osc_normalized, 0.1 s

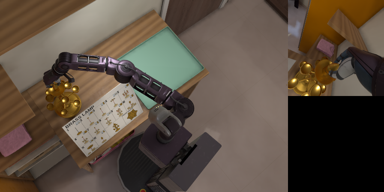R 617 132 340, 0 0 -100, 43 90 0, 13, tips 13 21 105, 13 56 105, 5 37 62, -8 34 55, -18 32 50. Base. Camera 28 262 1688, 16 -27 -95, -75 -66 6

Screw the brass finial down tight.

[0.000, 0.000, 0.000, 0.002, 0.000, -0.089, 1.00, 0.004, 0.036, -0.011, 0.006, -0.032, -0.012, 0.000, 0.000, -0.010, 0.000, 0.001, -0.015, 0.000, 0.003, -0.010, 0.000, 0.000, 0.000]
